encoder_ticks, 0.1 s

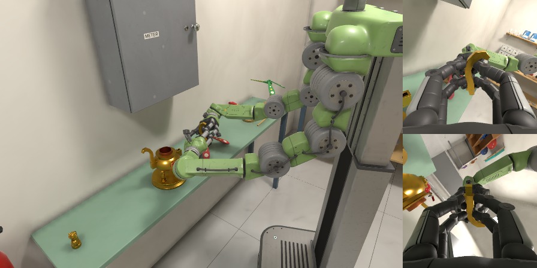R joints 7 -2 51 37 130 -120 -115, 522 -2 211, 0 100 0, -87 0 50, 13, tips 18 -16 145, 18 14 145, -18 11 145, -18 -13 144. L joints 9 0 47 42 132 -122 61, 529 14 228, 1 -100 1, -94 0 35, 8, tips 18 11 144, 18 -13 145, -18 -11 145, -18 14 145. Torso joints 723. Base. Camera 269 969 788, 23 -84 -50, -97 -24 -4
2129,2020,2625,2463,3530,686,742,13,18,-16,145,18,14,145,-18,11,145,-18,-13,144,2147,2045,2580,2524,3555,665,2738,8,18,11,144,18,-13,145,-18,-11,145,-18,14,145,723,0,0,2048

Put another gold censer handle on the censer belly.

2150,2025,2625,2458,3546,655,758,14,18,-17,145,18,14,145,-18,12,144,-18,-13,144,2154,2047,2579,2521,3561,653,2742,0,19,-10,133,18,20,125,-18,21,124,-18,-20,124,723,0,0,2048
